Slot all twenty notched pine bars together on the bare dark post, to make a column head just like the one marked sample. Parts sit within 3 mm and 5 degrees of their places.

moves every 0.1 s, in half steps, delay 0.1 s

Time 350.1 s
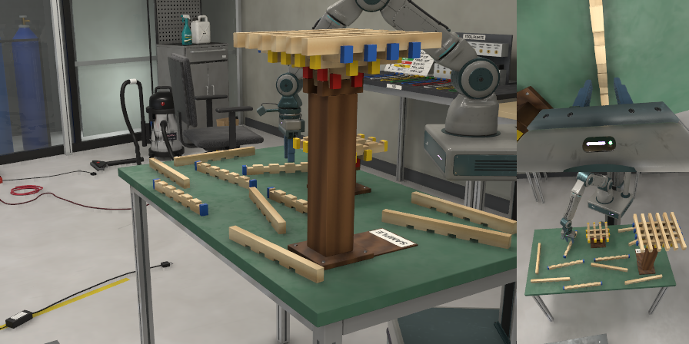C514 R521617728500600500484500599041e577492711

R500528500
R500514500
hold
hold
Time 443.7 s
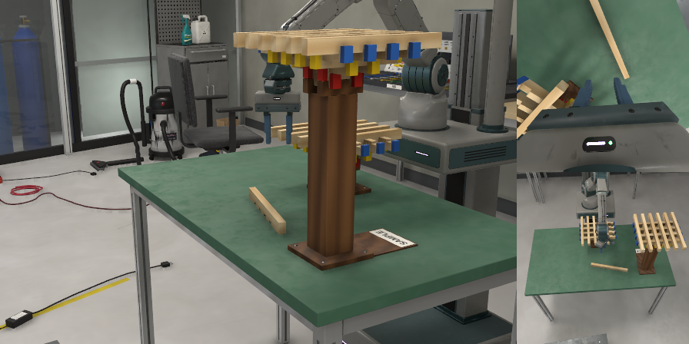C514 R509586644501600500401501512041e575482680

R469576437498460501500
R472576445500464500500
R480566461500474500500
R489552476498482501500
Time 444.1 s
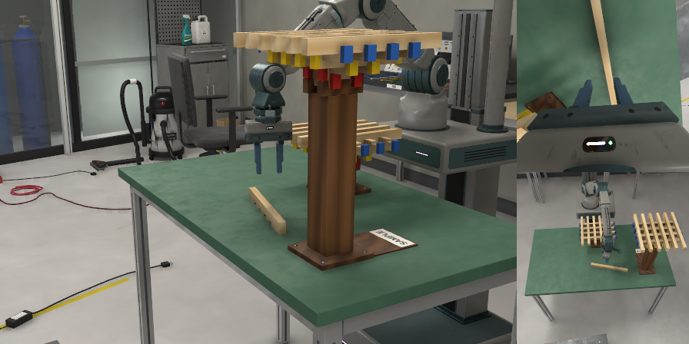C514 R503602631501600501401501484041e566497673

R495528491
hold
R500500500
hold
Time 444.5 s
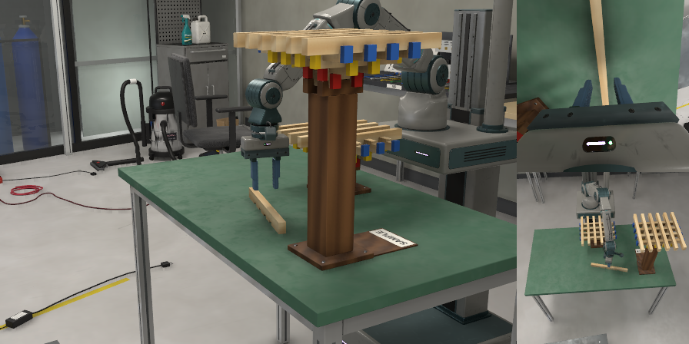C514 R502609628500600500403501476041e563503671

R500504500
R500524500
R500546500500498500500e494526485
R500558500
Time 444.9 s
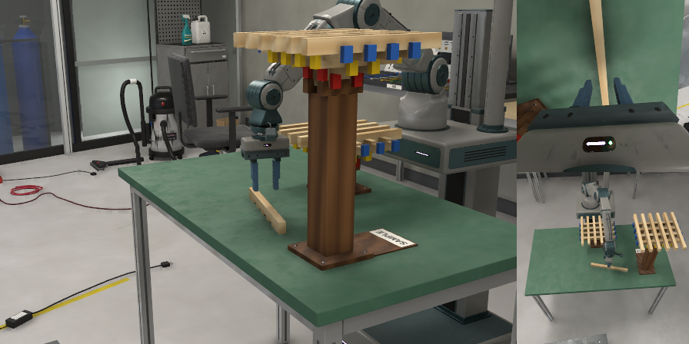C514 R502611628500600500403500476041e562504670

R499554498
R498542501
R498528501
R501514502
